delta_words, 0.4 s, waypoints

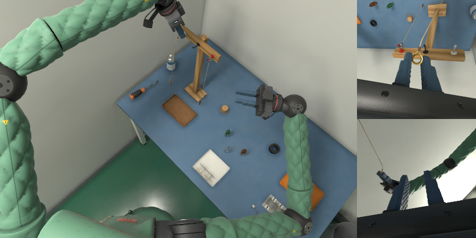R 234 828 438, -99 -5 16, -16 -1 -99, 26. L 17 739 658, 38 93 0, -37 15 92, 17. Camera 1338, 1 92 38, 100 -1 0

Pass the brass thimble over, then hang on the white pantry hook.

R down 1 away 1 tipaway 0 L left 13 down 83 away 79 ccw 16 tipleft 13 close 17
